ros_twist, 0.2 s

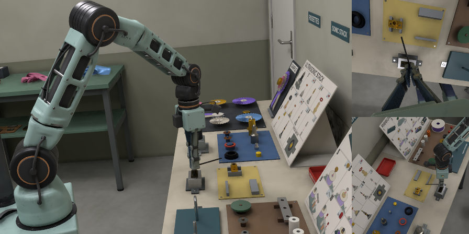R 472 159 79, 0 0 -100, 7 -100 0, 3. Base. Camera 131 -1048 646, 23 92 -31, 96 -27 -10

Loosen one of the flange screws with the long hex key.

twist: {linear: {x: 0.004, y: -0.002, z: 0.000}, angular: {x: 0.02, y: 0.02, z: 0.54}}
gripper: {position: 0.000}
cmd_vel: {linear: {x: 0.000, y: 0.000}, angular: {z: 0.00}}
